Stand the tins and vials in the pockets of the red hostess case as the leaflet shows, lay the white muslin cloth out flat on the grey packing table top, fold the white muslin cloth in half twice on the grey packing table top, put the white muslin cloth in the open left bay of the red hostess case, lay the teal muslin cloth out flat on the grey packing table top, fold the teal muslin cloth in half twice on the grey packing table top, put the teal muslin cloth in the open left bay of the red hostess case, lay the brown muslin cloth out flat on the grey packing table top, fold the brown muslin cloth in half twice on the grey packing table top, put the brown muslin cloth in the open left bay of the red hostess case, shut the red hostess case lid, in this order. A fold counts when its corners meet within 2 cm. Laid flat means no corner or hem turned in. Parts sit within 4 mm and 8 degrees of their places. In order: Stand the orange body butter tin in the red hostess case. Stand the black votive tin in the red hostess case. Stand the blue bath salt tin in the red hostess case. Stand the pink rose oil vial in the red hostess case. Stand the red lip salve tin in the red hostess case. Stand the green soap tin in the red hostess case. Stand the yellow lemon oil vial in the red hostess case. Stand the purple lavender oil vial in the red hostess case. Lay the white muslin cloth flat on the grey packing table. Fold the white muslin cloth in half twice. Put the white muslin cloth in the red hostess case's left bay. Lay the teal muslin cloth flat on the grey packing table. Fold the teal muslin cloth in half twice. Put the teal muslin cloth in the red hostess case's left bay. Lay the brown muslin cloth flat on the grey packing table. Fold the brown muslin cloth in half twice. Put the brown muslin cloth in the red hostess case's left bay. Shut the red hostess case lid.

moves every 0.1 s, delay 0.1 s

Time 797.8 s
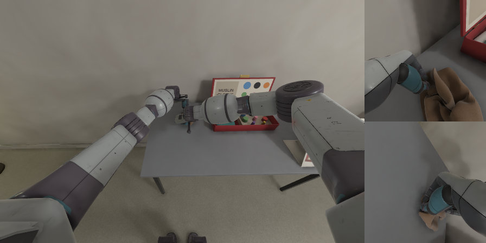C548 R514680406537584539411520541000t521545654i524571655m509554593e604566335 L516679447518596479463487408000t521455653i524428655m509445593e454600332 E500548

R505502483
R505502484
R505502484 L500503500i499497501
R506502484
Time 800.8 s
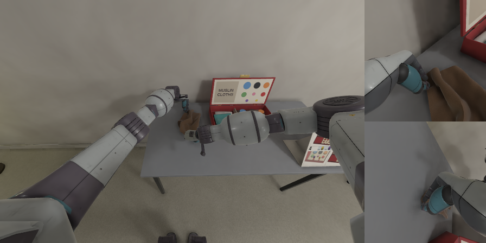C548 R530680371537584539411520541000t521545654i524572655m509554593e630569319 L516680447518596479464487408000t521455653i524428655m509445593e454600332 E500548

R506503492
R505503495
R503503497
hold
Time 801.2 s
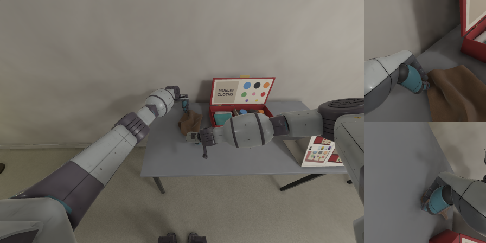C548 R532680368537584539411520541000t521545654i524571655m509554593e633570317 L516680447518596479464487408000t521455653i524428655m509445593e454600332 E500548

hold
L499497499500500500500
L499491499501500500500
L497482498503500499500i500501500
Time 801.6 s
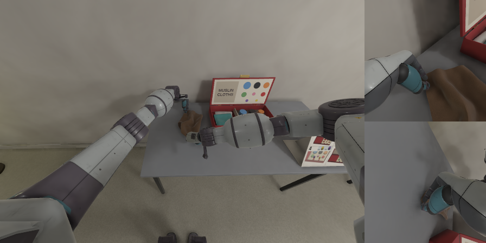C548 R532680368537584539411520541000t521545654i524571655m509554593e633570317 L516679446518596479463487408000t521455653i524427655m509445593e453600332 E500548

L495475494504501499500
L488475486506504499500
L483479478507507498500e448516482
L479485472507510498500
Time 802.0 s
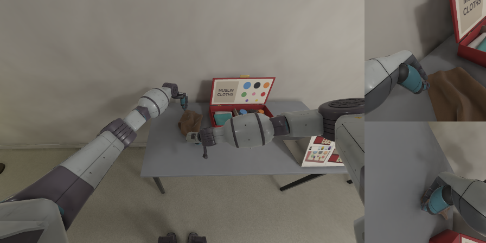C548 R532680368537584538411520541000t521545654i524571655m509554593e633570316 L512669442518597486460495409000t521455653i524428655m509445593e439605328 E500548

Ri500500499 L478488470507512498500
L477491469507513498500
Ri500501500 L477494469508513498500
L479498468508513497500
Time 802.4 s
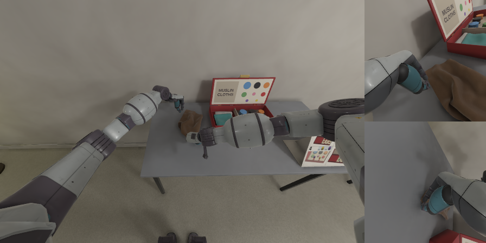C548 R532680367537584538411521541000t521545654i524571654m509554593e633570316 L503663430519598495445506417000t521455653i524428655m509445593e418611318 E500548

L480502468508513496500
L480505468508514495500
L481507469509514495500e467508471
L483510471509514494500
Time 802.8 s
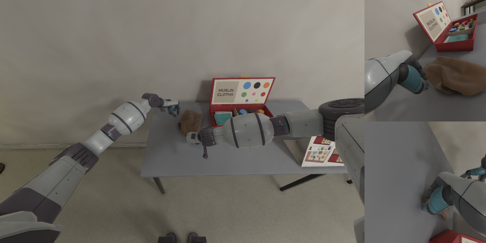C548 R532680367537584538411521541000t521545654i524571655m509554593e633570316 L495664416524597505431520431000t521455653i524428655m509445593e401616305 E500548

L485512472508514493500
Ri500501501 L487512476506512494500
L490511481505509495500
Ri500502501 L494510487504507496500
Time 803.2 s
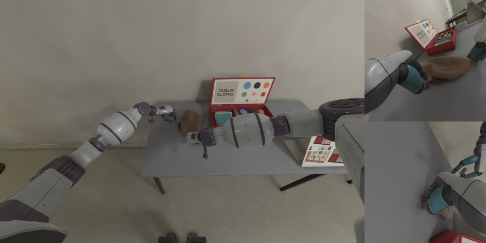C548 R533679367537584538411521541000t521545654i524571655m509554593e633570316 L489667405532594511422533447000t521455653i524428655m509445593e391620294 E500548

L496509491502505497500
L498505496
L499502499500501499500
hold
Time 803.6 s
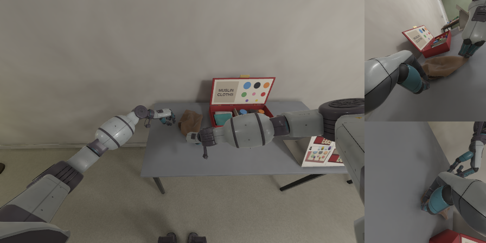C548 R532679367537584538411521541000t521545654i524571655m509554593e633570316 L488670402537592512420538453000t521455653i524428655m509445593e390623289 E500548

hold
Ri499503500
hold
L500502500
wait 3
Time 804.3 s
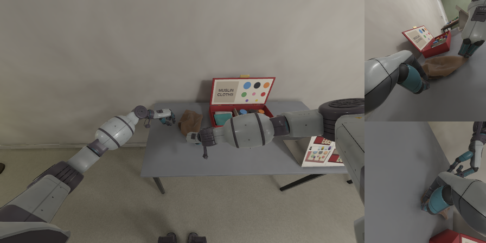C548 R532680367537584538411521541000t521545654i524571655m509554593e633570316 L488670402537592512420538453000t521455653i524428655m509445593e390623289 E500548

L501501501498498501500
L501502501496496502500
L502502501494493503500
L502503501493490503500
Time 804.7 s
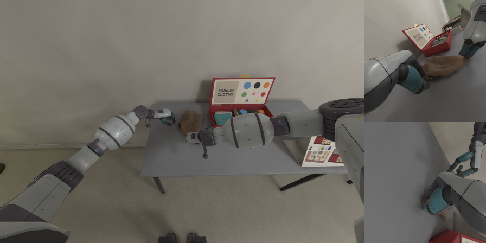C548 R533680367538584538411521541000t521545654i524571655m509554593e633570316 L488671402535593510421536450000t521455653i524428655m509445593e390623290 E500548

Ri499503501 L503504502491488504500
L503505502489487504500
L504505503488486503500
L504505503488486502500
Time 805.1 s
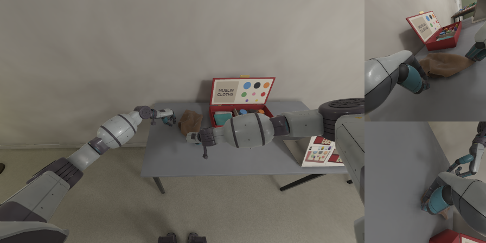C548 R533680367538584538411521541000t521545654i524571655m509554593e633570317 L489672402529596503429524433000t521455653i524428655m509445593e390621292 E500548

L504505502488486502500
L504505502489486501500
L504506502489487500500
L504506502488487500500
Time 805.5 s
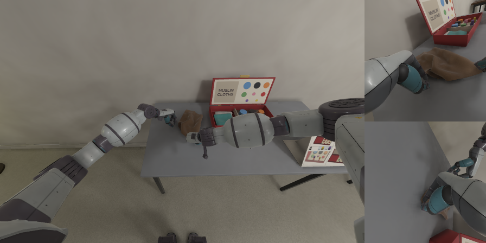C548 R533680367538584538411521541000t521545654i524571655m509554593e633570316 L491674403528596492445509417000t521455653i524428655m509445593e393621294 E500548

L505505502488486499500
L505505502489486498500
L504506502489486498500
L505506502490486497500
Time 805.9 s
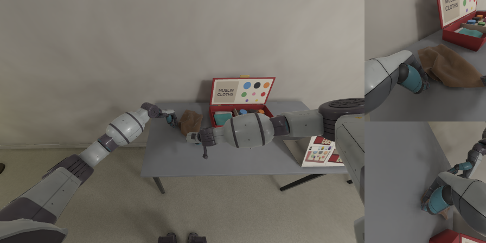C548 R532680367538584538411521541000t521545654i524571655m509554593e633570316 L492676403533593481463494407000t521455653i524428655m509445593e398623296 E500548

L505505502491488497500e507503502
L503505501493490497500e505502502
L503503501495493498500
L503503500496495499500
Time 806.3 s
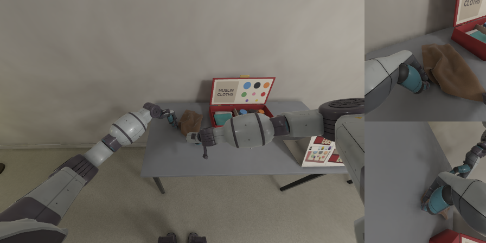C548 R532679367538584538411521541000t521545654i524571655m509554593e633570316 L495678403541588475479483404000t521455653i524428655m509445593e401625297 E500548

Ri499504502 L506503500
L508504501
L509503501
L507502501
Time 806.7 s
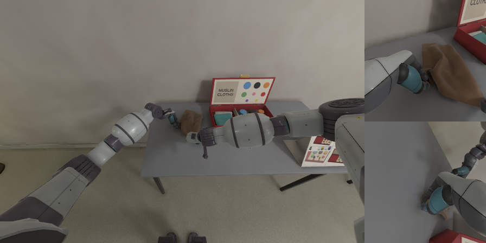C548 R533679367538584538411521541000t521545654i524571656m509554593e633570317 L497679403543586474484479404000t521455653i524428655m509445593e403626297 E500548

L506502500
L505503500
Ri499506500
L502504500i500499500
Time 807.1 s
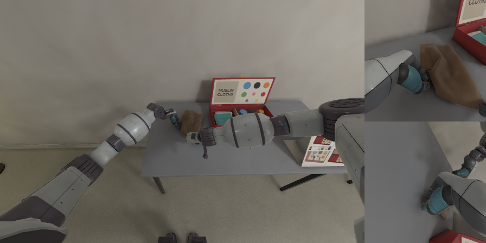C548 R533679367538584538411521541000t521545654i524571656m509554593e633570317 L500680403543587474484480403000t521455653i524429655m509445593e405626298 E500548

L501505500
hold
Li499496500
Li499496501
Li499495501
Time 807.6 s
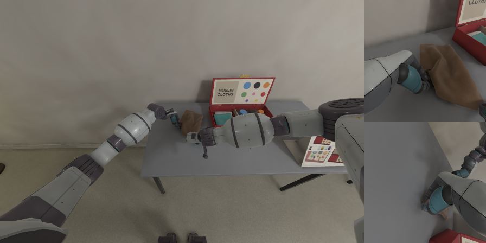C548 R533680368538584538411521541000t521545654i524572655m509554593e633570317 L500680404543587475484480403000t521455653i525431654m509445593e406626298 E500548

hold
Ri499504501
L499502500i499495502
L497499500
L495496500i499494502
L495492500
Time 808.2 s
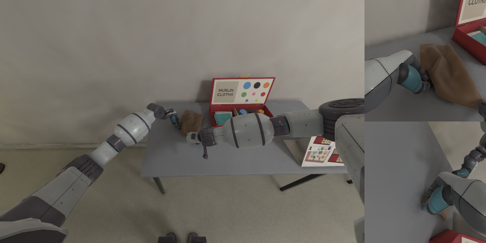C548 R533680367538584538411521541000t521545654i524572655m509554593e633570317 L500680403543587474484480403000t521455653i524429655m509445593e405626298 E500548

L497489501i500499500
Ri499503502 L499490501i500503499
L500494500i501504499
hold
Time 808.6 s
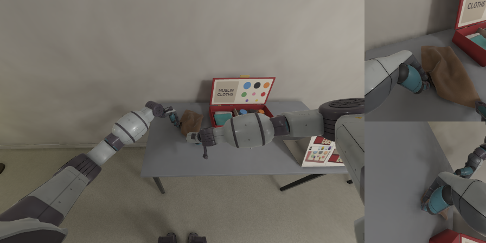C548 R533679367538584538411521541000t521545654i524571655m509554593e633570317 L498675403543587474484480403000t521455653i524426655m509445593e403625298 E500548

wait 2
Ri499505500
L501501500
L504501497497500500500
L507502493494500501500
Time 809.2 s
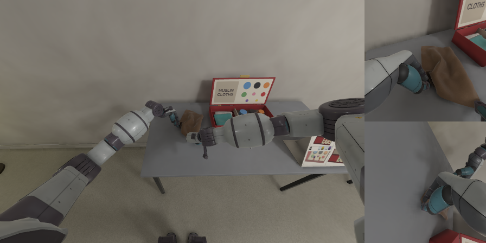C548 R533679367538584538411521541000t521545654i524571655m509554593e633570316 L498675403543587474484479404000t521455653i524428655m509445593e403625298 E500548

L509503491493500501500
Ri500504501 L509505491493500501500
L506507494
L503508498
